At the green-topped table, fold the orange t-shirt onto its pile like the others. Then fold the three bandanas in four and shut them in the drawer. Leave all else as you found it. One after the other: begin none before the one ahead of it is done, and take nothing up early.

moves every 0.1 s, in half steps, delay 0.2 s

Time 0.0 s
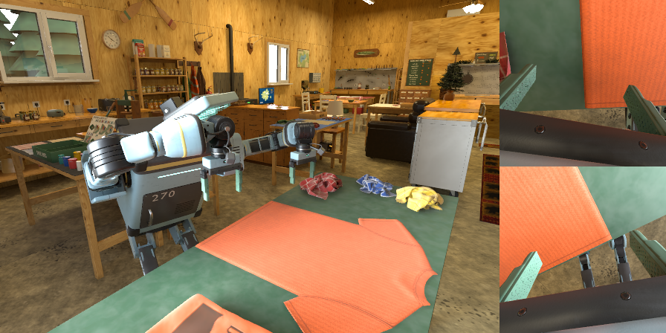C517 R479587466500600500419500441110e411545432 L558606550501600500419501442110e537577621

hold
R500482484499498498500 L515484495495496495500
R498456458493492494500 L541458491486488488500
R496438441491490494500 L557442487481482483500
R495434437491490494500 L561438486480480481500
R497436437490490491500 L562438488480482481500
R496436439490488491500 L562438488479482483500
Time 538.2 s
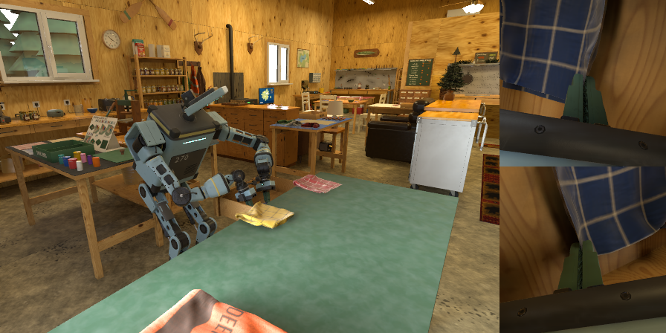C517 R506673608537591480572459444002e415640595 L527673635509585449428541556002e520605737

R520500484498502500500 L521500482
R520500484 L520500484500498498500
R520500484 L520500484
R520502484 L520500484
R520502484500500498500 L520500484498500500500
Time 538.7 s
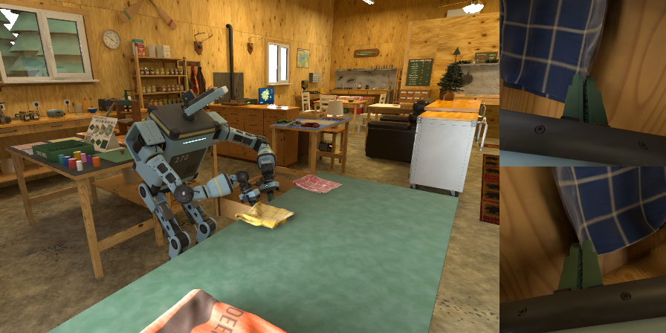C517 R511673604537591479571458444002e418638595 L532673631510585449428542556002e521606733

R518500484 L518502484
R518500484 L518502484
R520502484 L520500484
R520500486498498500500 L518500484
R511500490 L513500491
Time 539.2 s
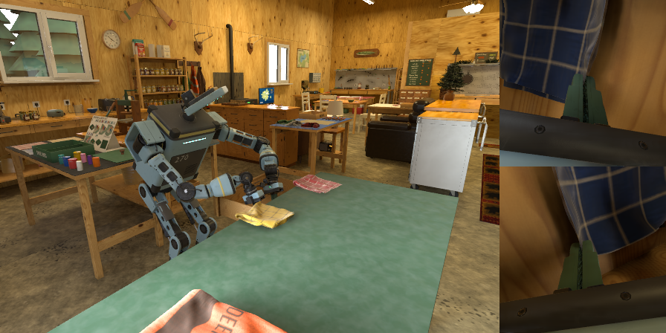C517 R517673599538590479571458444002e422634594 L538673627510585448428543555002e521606728

hold
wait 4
L498502500
hold
hold
hold
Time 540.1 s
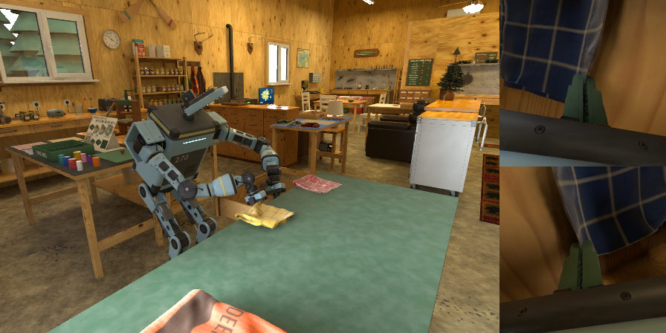C517 R519673597538590479571457445002e423633594 L540673625510585448428543555002e522606726

R497492503500502500534 L497492503500502498534
R492484506500502498540 L493482504499502496540
R492484506500500498533 L492482506499500498534
R490490506 L492488506e504486509
R492484506 L493484504e504486507
R495476505 L493476504
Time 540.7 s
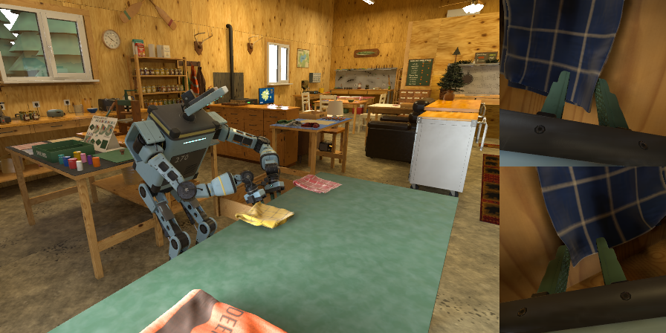C517 R517670598539590479570456444041e422634594 L539670626512584448430544556040e522606728

R495470505 L495470505
R495468503 L495468503
R496464499499500498500 L494464501499500498500
R495456495495500495503 L495458497497500495503
R494452492495500495500 L496452493495500495500
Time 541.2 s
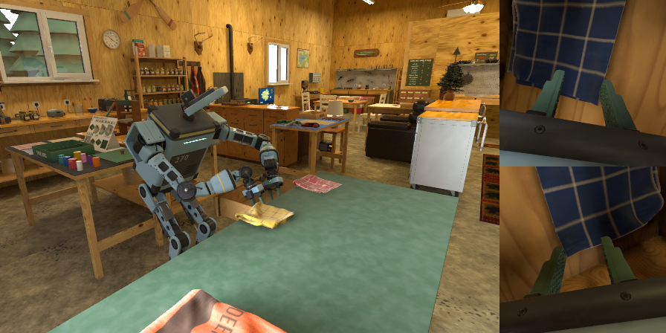C517 R515663600539590479570456444045e422633592 L537663627512584447430544555045e523601731

R494454492495500495500 L496452493495500495500
R495454495495500495500 L493454494497500495500
R495454495497500495500 L493454494497500495500
R496454493497500495500 L496452493495500495500
R494458492495500495503 L496458493495500495503
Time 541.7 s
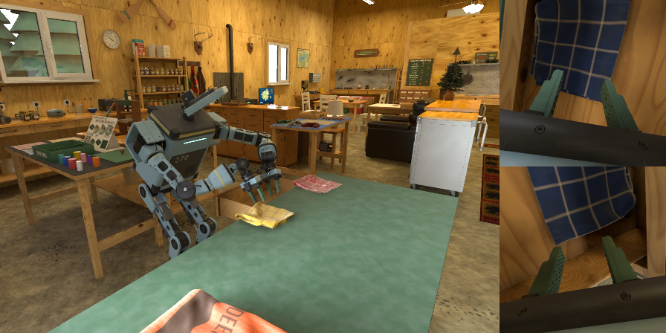C517 R514651598543587475568450446048e422632590 L535651626516582445432549554048e523598732

R497474497 L497474495
hold
hold
R500500500
L500500500
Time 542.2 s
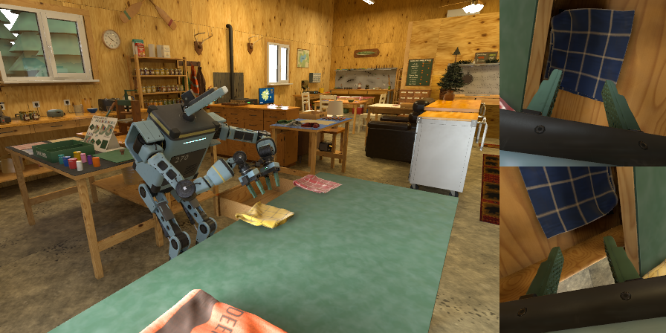C517 R513643597546585473566447447051e423630588 L534643624518580442433553552051e524596733

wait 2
R482494471497500497500 L482494473497500495500e504498476
R463488442494500492500 L464488446496500493500
R455486430494500490500 L455484432494500490500
R455486432494500492503 L454484433492500490503
R456486434494500492500 L455486438492500492500
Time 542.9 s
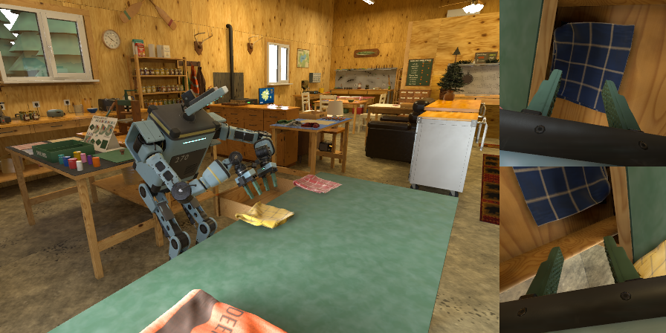C517 R508641589549582470564443449051e418631583 L529641617521577440435557551051e525596728

R456486434494500492500 L458486436494500492500
R456486434492500492500 L456486434494500490500
R459488432492500490500 L458486434494500490500e492506432
R464494434494500490500 L464494436492500492500e489506436
R471500433494500492503 L470500435492500492503
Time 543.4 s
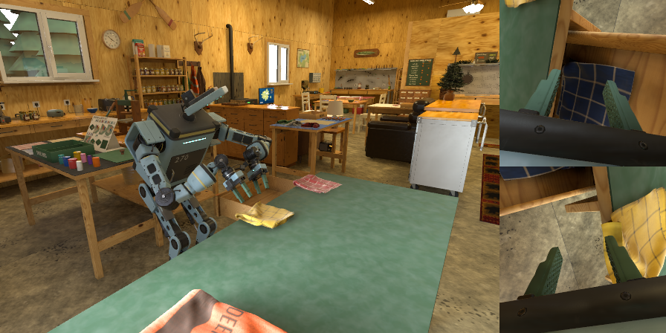C517 R495637571556575465560435454054e403634571 L517637599528571435441565547054e523600710

R475504432492500492500 L475504434494500490500
R475504432492500490500 L475504434494500490500
R475506434494500490500 L475504434492500490500
R475504434494500490503 L475504434492500490503
R475504434492500492500 L474504436492500492500
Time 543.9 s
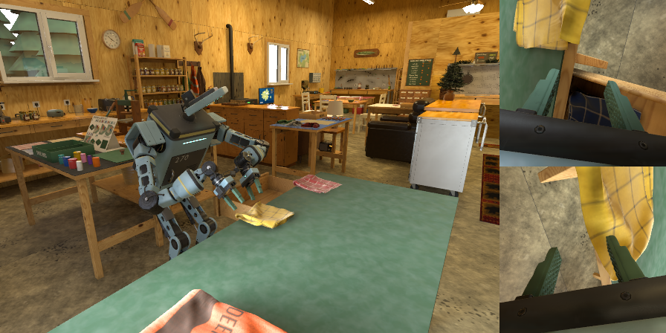C517 R487637551563567460553426459057e384634562 L509637579534563430447574542057e517604689

R476504439494500492500 L475502441494500492500
R487502462497500495500 L484502463
L495500486499500498500
hold
hold
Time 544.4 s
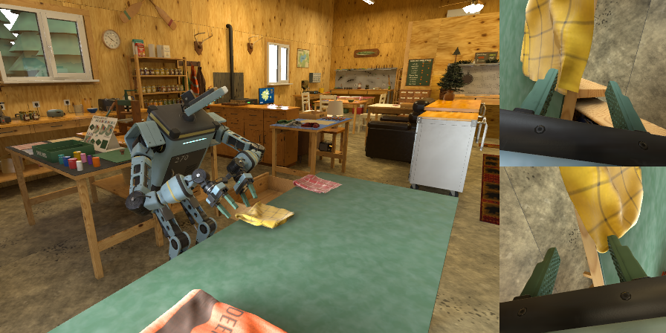C517 R482638538566562457549422462060e375633558 L504638567537559428452578539060e511606678

hold
hold
R509504496500500500494 L503506503500500500484
R517506490499500498488 L507512504500500502468
R522508487 L510514502
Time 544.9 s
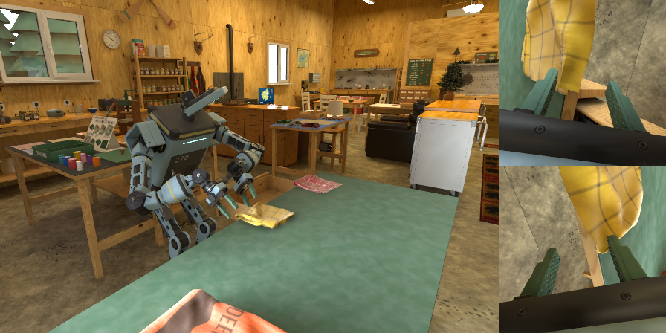C517 R482638538566562457549422462060e375633558 L504638567538558428452579538060e511606678

R520508486500502500500 L510512500e503498505
R517502488 L511506497498500500500
R515496489 L514500491
R513496491 L517500488
R513496491500500500497 L516496485
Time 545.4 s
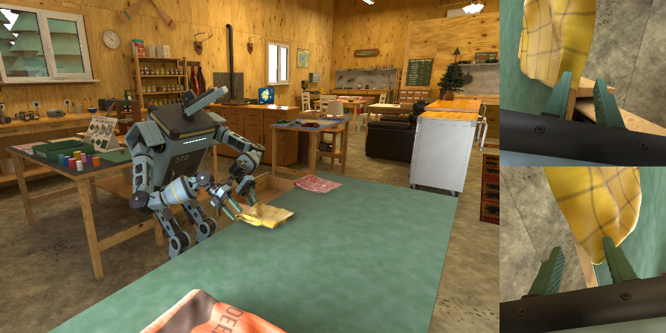C517 R487639535566561457548421462048e379633559 L507640567537558427451579537028e511607679

R513496489 L517496488
R513496491 L515496487
R513496491 L516498485
R513494491500500500495 L515496487500500500494
R510490492 L512488493
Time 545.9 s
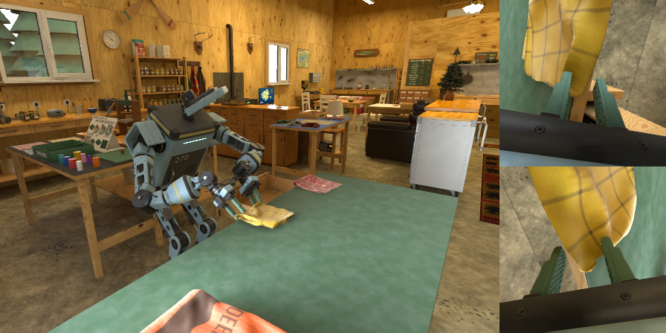C517 R491638532566561457548421462045e382632558 L511640563537558427451579538028e510606677

R505486497500500500485 L507482496500500500486
R505490497 L505486495
R506498493500500500484 L510492492500500500496
R505506495 L510498492
R502510499500500500494 L508500494500500500495
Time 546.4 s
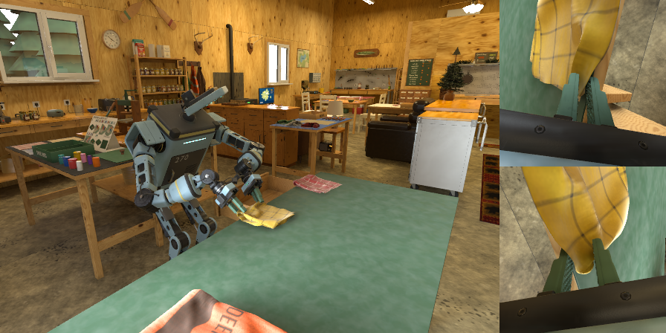C517 R493636531566561457548421462018e385630558 L514637561537558427451579538006e510603676

R500510502500500500495 L503502497
R497508503 L500504500
hold
hold
hold
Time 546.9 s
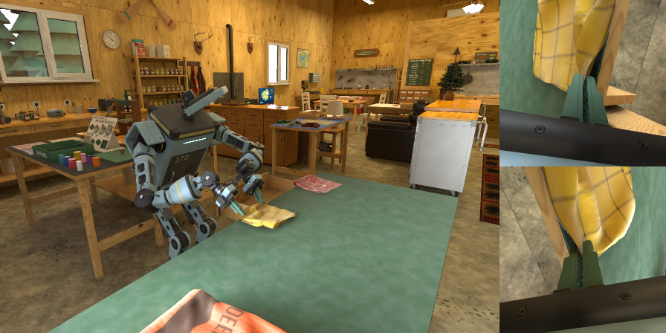C517 R493637530566561457548421462003e385630558 L515637560537558427451579538003e510603675

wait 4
R498502500
hold
hold
R500502500500500500500
hold
R500498500 L500498500
R500480500505500505500 L500480500505500505500
R500460500508498510500 L500460500508500510500
R500448502509498513500 L498450500510500511500e507454489
R498448501509500513500 L498450500512500511500
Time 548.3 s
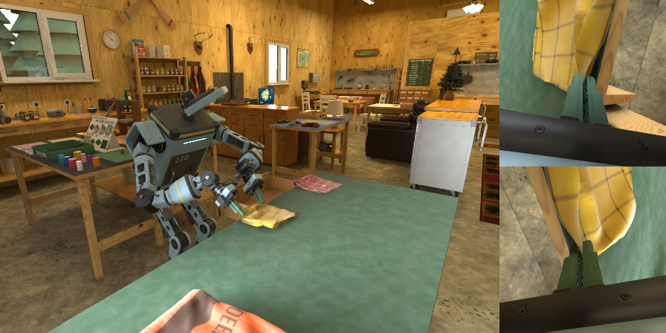C517 R493635530565564458550423460003e387628557 L515634560536560428449577539003e511600674

R500446502509500513500 L498450501511500513500
R500448502509500513500 L498450501509500513500
R501444504511500515500 L501444506511500513500
R502440509512500517500 L502440511513500515500
R503438513512500517500 L502438511512502517500
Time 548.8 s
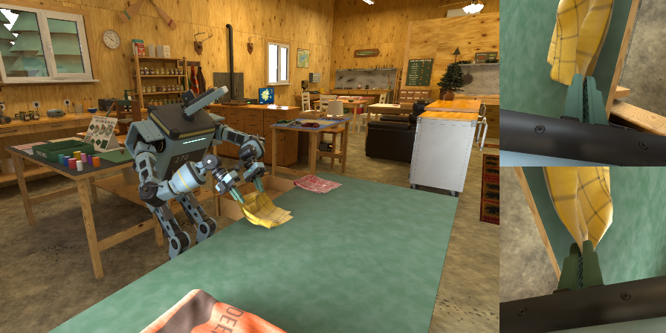C517 R493622531558573464558432455003e394620554 L515622560529569434442568545003e511591672

R503438513513500515500 L503438511512502517500
R503438513513500515500 L503438513513500515500
R501438513512500517500 L503438513513498515500
R503436513512500517500 L503438513513500515500
R502440517511500515500e530424497 L500442516513500515500e488452491
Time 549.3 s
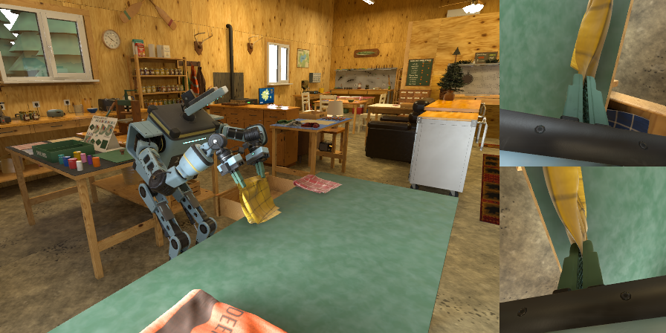C517 R493605534545585474567448447003e407605552 L515605563517580443433552553003e510580669

R495462540511500515500e510438492 L495462540511500515500
R487486565511500513500e503464495 L488484567511500515500
R485498579509500513500e501474496 L487498579511500515500
R485498579509500513500e503470497 L487498579511500513500
R484496576511500513500e504470499 L485498579511500513500
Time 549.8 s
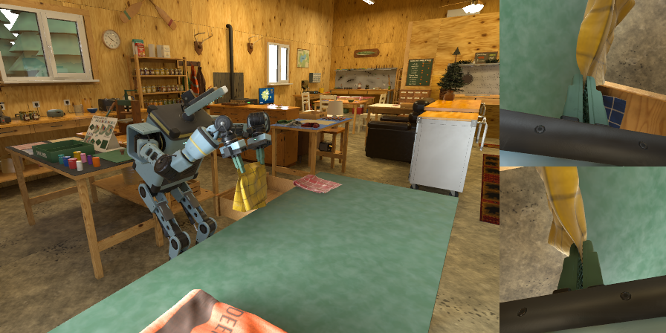C517 R492593543533593484574464442003e413589552 L514593573505588452427536558003e512571671

R483496578511500515500e509470504 L483498580511500515500
R485496581511498515500e509466504 L485498581511500515500
R485496581511498513500e507466504 L487498579511500513500
R483496578511500513500e509466506 L485498579511500513500
R483496578511500513500e512460509 L483496578511500515500
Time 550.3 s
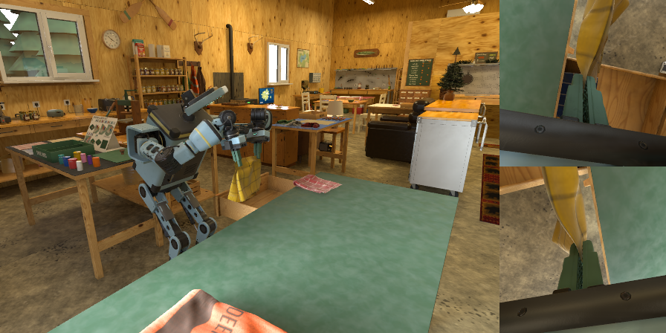C517 R488592565520598492577479440003e415580552 L510592595494592461423521560003e520574685

R485496579511500513500e514462512 L485498581511500515500
R483496578511500513500e510462511 L485498581511500513500
R478500575511500513500e508464510 L477502577511500513500
R471506571509500513500e502466507 L472506572509500513500
R469508571508500510500e501464504 L471508571510500511500
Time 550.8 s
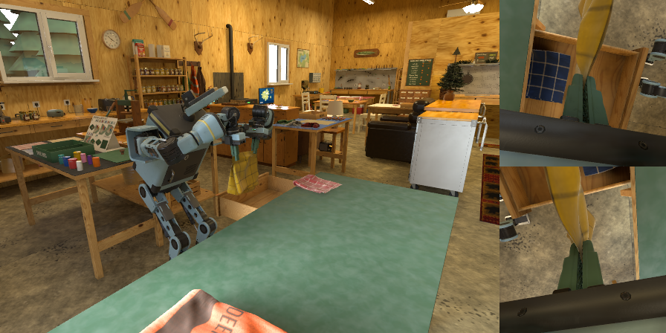C517 R484591587509600502579495439003e418570555 L506591616483594470421505562003e525577699

R469508571508500510500e500464508 L471510571510500511500
R469506571510500511500e502460511 L469508571508500510500
R469510569510500511500e505474512 L469510571509500513500
R469508569510500511500e515490516 L471508571509502513500
R469506569508500510500 L471508569510502511500
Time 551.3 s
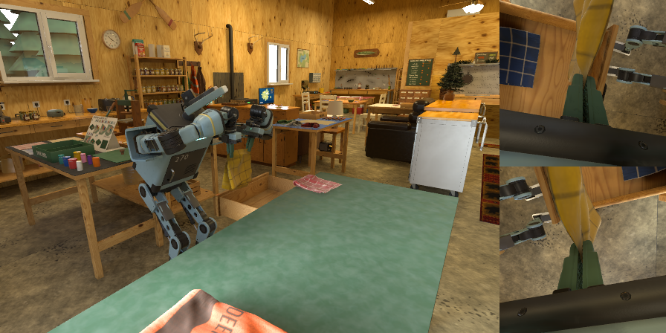C517 R475593609497599511578509438003e419559557 L497593638472594478422491561003e527581716

R469506571508500510500 L471508569508500510500
R469508571510500511500 L469506571508500510500
R469508571509500513500 L469508571509500513500
R469508571507500512500 L471508569509500513500
R471508569508500510500e524502526 L471508571508500510500
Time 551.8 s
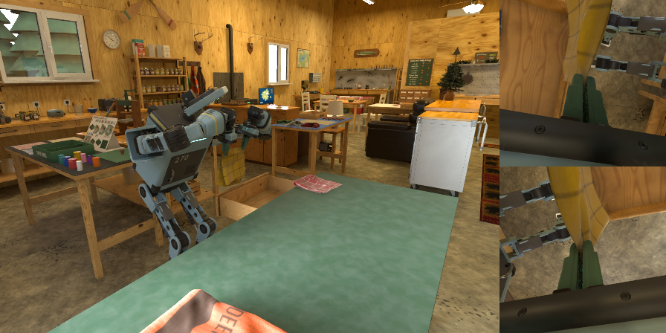C517 R468595626489598518577520440003e423560561 L490595656464592484423480561003e527583728

R472506565508500508500e521502524 L472506565508500508500
R482504541505500505500e515506516 L482504539506500508500
Re505502505 L495502513
R500500498 L500500500
R500498498502500500500
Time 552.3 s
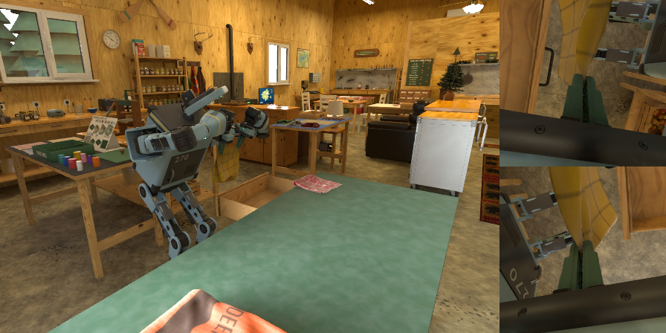C517 R460597643481595524575530441003e429561568 L483597672456589491425469558003e523584743

hold
hold
hold
hold
hold
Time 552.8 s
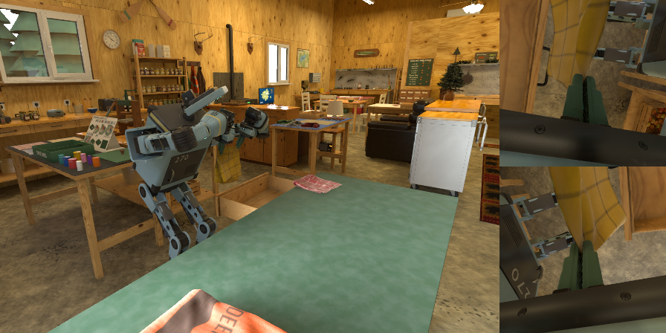C517 R460597643480595525575531441003e429561567 L483597672456589491425469559003e523584743

hold
hold
hold
hold
hold
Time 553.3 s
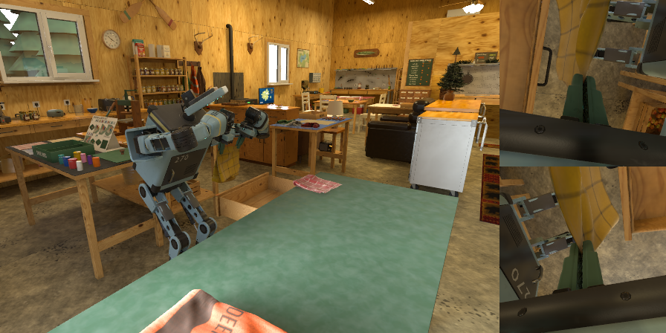C517 R460597643480595525575531441003e429561567 L483597672456589491425469559003e523584743

hold
hold
hold
hold
hold
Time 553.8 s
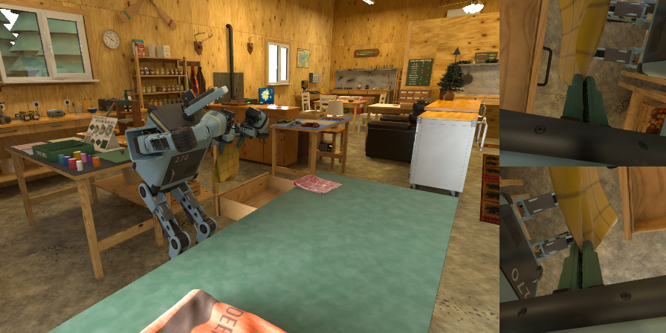C517 R460597643480595525575531441003e429561567 L483597672456589491425469559003e523584743

hold
hold
hold
hold
hold
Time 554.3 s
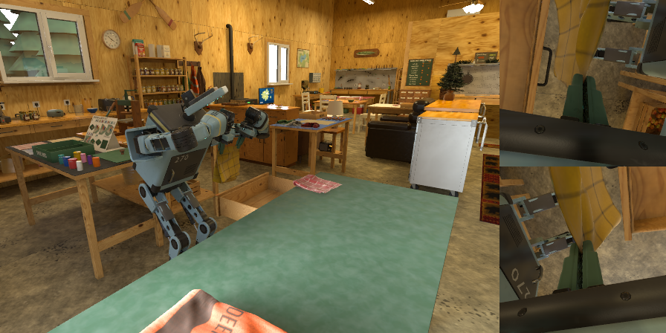C517 R460597643480595525575531441003e429561567 L483597672456589491425469559003e523584743

hold
hold
hold
hold
hold
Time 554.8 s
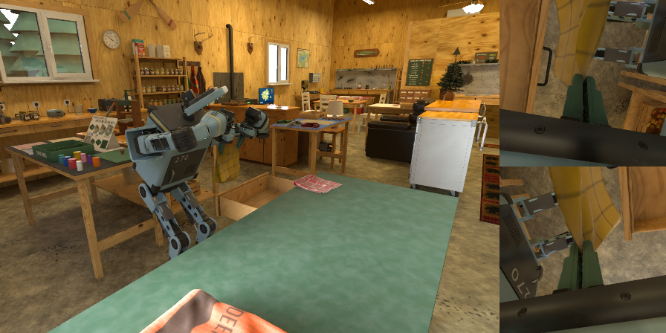C517 R460597643480595525575531441003e429561567 L483597672456589491425469559003e523584743

hold
hold
R497522503501498502500 L497524503501500502500
R492546506504498507500 L492548506505500505500
R490558508504500509500 L489558510504500507500
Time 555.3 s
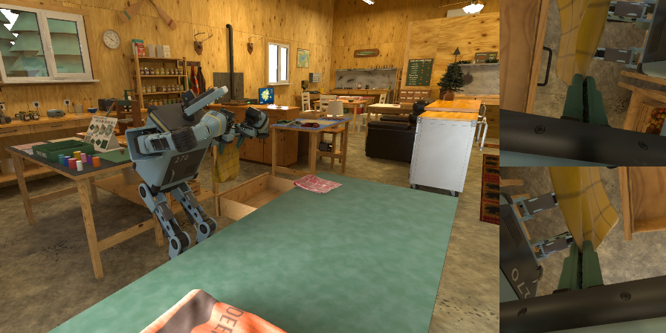C517 R460597643480595525575531441003e429561567 L483597672456589491425469559003e523584743

R490556508504500507500 L490556508505500505500
R495552503 L497554503503500503500e492516517
R505550497 L505552497e493514513
R507550496 L508550494e494516507
R510548492 L510548492
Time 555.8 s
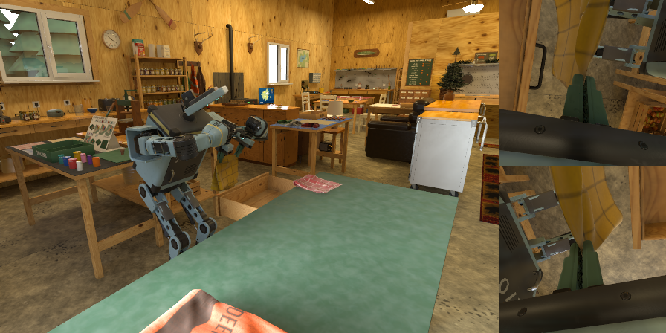C517 R458611645475593528573537443003e430572566 L481611674452587495427463557003e521590748

R521538482e499514498 L523538483
R535526473 L535526473
R543520467499500498500 L540520469499500498500
R543520467 L541520467
R540520471499500498500 L540520469499500498500
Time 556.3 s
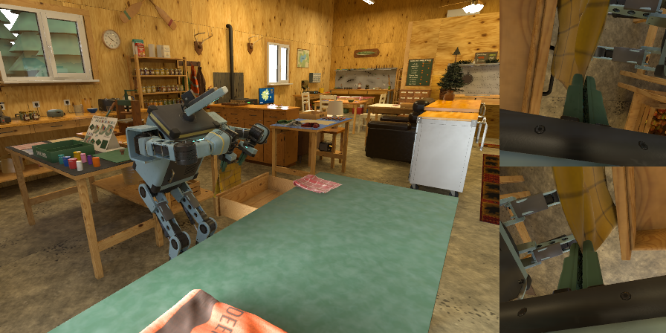C517 R465623640475593528573537443003e430578566 L487623669452587494427463557003e521595746

R540520469 L540520469499500498500
R540520469499500498500 L540520469499500498500
R540520469499500498500 L540520469499500498500
R538522472497500497500e504500507 L538522472499500498500
R533526475497500497500 L533526473497500497500
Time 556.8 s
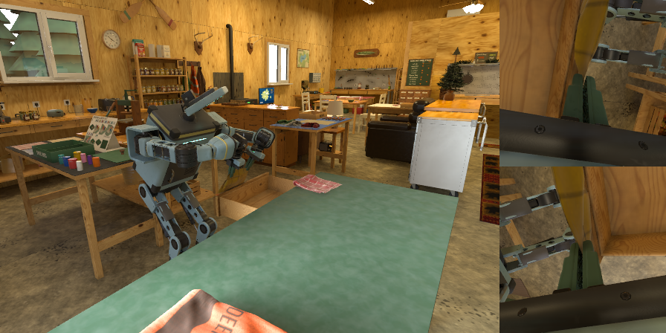C517 R476629631476593527574535443003e431581567 L498629660453588493426465558003e522599738

R532528477497500495500 L531528475497500495500
R532530477 L530530476
R532528477499500498500 L530528476499500498500
R530528476497500497500 L530528476497500497500
R531528475497502495500 L533528475
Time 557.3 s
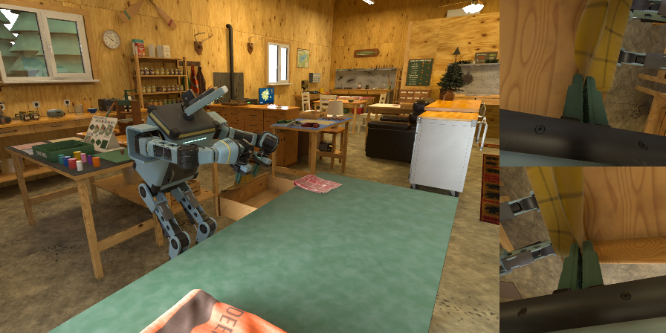C517 R485636624479594525575532442003e433583570 L507636653455589492426468559003e522602732

R530526478 L528526476499498498500
R518516486499500498500 L518516486499498498500
L505506497499500498500
R500500500
R500500500
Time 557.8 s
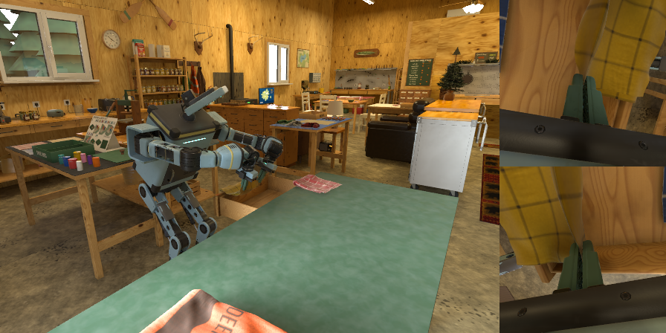C517 R492642619481595523575530441003e434586572 L514642648457590490425471559003e522604728

hold
hold
L500498500
hold
hold
